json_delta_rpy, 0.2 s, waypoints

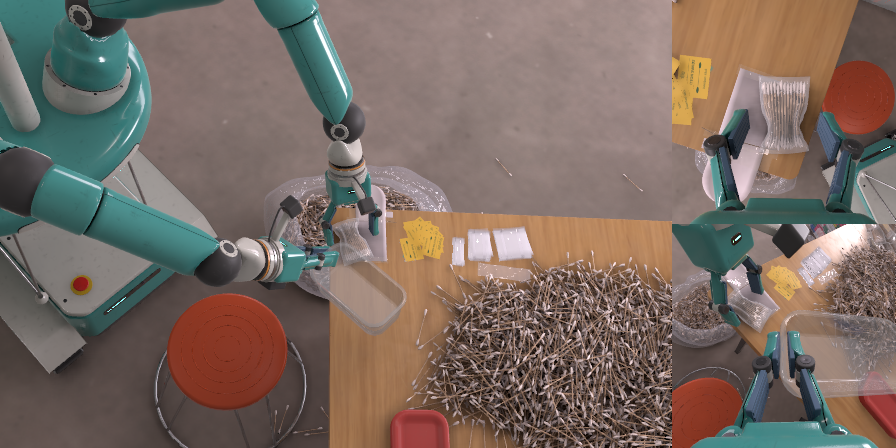R 647 191 129, 29 75 -59, 90 0 44, 7. L 620 296 22, 44 -24 -87, -47 -88 0, 74. Camera 966 -267 1394, -25 36 -90, 70 70 9

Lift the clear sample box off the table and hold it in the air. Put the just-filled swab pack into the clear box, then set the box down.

{"right": {"position": {"x": -0.6, "y": 0.8, "z": -0.1}, "rotation": {"roll": 0.0, "pitch": -0.1, "yaw": 0.0}, "grip": 0.00}, "left": {"position": {"x": 0.0, "y": 0.2, "z": -0.7}, "rotation": {"roll": 0.0, "pitch": 0.0, "yaw": 0.1}}}
